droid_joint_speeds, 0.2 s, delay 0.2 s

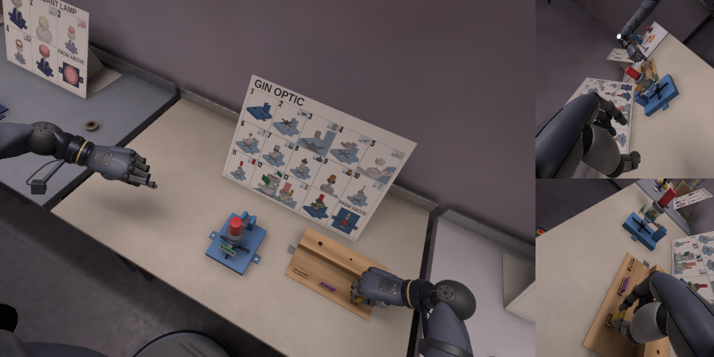R joints 33 40 -23 78 -98 93 99, 510 -289 930, 0 0 -100, -8 100 0, 2, tips 15 35 124, 16 60 125, 7 44 72, -10 40 64, -21 40 58. L joints 77 95 -104 112 159 -38 -116, 409 325 1032, 37 -31 -87, -21 89 -41, 28, tips 15 -17 124, 15 -77 125, 6 -43 74, -9 -40 66, -21 -39 60. Torso joints 804. Camera 216 -89 1647, 53 22 -82, 53 -84 12

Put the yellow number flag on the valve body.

[0.27, 0.04, 0.02, 0.34, 0.16, 0.25, 0.50, 1.00, 0.000, 0.000, 0.000, 0.000, 0.000, 0.000, 0.000, 0.000, 0.000, 0.000, 0.002, -0.005, 0.000, 0.000, 0.000, 0.00, 0.00, 0.00, 0.00, 0.00, 0.00, 0.00, 0.71, 0.000, 0.000, 0.000, 0.000, 0.000, 0.000, 0.000, 0.000, 0.000, 0.000, 0.000, 0.000, 0.000, 0.000, 0.000, 0.000]
